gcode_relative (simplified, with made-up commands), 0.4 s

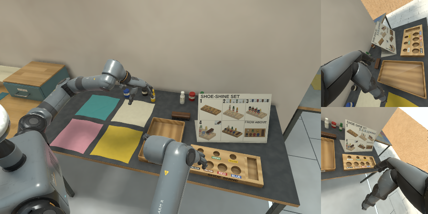R 541 -246 359, 0 0 -100, 100 0 0, 96, tips 17 -13 122, 29 106 123, 6 107 125, -18 107 121. L 577 185 364, 0 0 -100, -100 0 0, 96, tips 17 13 122, 29 -106 123, 6 -107 125, -18 -107 121. Base. Camera 287 -559 994, 36 66 -66, 87 -50 -3

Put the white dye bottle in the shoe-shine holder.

T1 G91 G1 X0.7 Y1.8 Z0.1
T2 G91 G1 X-0.2 Y2.3 Z-0.2
M100 (base) 1.5 -0.1 -2.8
